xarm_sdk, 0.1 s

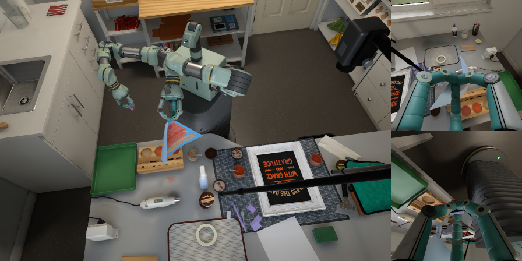R 369 -263 198, -3 34 -94, -91 38 17, 1, tips 0 -8 146, 7 0 145, -9 7 147. L 456 168 477, 72 38 -57, 66 -63 41, 0, tips 0 7 132, 8 0 132, -5 -5 132. Base. Camera 829 616 1280, -41 -35 -84, -57 82 -7
right.set_servo_cartesian([369.2, -262.5, 198.4, 169.7, 17.3, -116.0])
right.set_gripper_position(9)
right.move_thumb(0.0, -8.2, 145.8)
right.move_index(6.8, 0.4, 145.1)
right.move_middle(-8.9, 6.8, 147.4)
left.set_servo_cartesian([455.6, 168.1, 477.4, 144.5, -45.1, 73.1])
left.set_gripper_position(0)
left.move_thumb(0.0, 7.0, 132.1)
left.move_index(7.6, 0.3, 131.9)
left.move_middle(-4.5, -5.3, 132.2)
base.move(0.0, 0.0, 0.0)

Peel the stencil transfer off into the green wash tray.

right.set_servo_cartesian([369.1, -262.6, 198.4, 169.7, 17.3, -116.0])
right.set_gripper_position(1)
right.move_thumb(0.0, 2.8, 140.7)
right.move_index(-8.2, -4.6, 137.1)
right.move_middle(6.1, -4.1, 137.3)
left.set_servo_cartesian([455.5, 168.0, 477.5, 144.6, -45.2, 73.0])
left.set_gripper_position(24)
left.move_thumb(0.0, -5.6, 122.1)
left.move_index(-10.9, 6.9, 116.9)
left.move_middle(10.3, 6.0, 117.6)
